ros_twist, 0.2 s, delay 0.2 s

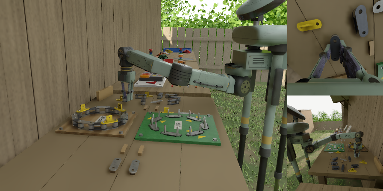R 803 -86 44, 0 0 -100, -87 50 0, 23. Base. Camera 705 1310 412, 0 -97 -25, -100 0 0

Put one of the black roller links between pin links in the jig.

twist: {linear: {x: -0.073, y: 0.183, z: 0.126}, angular: {x: 0.00, y: -0.01, z: 0.23}}
gripper: {position: 0.015}
cmd_vel: {linear: {x: 0.000, y: 0.000}, angular: {z: 0.00}}
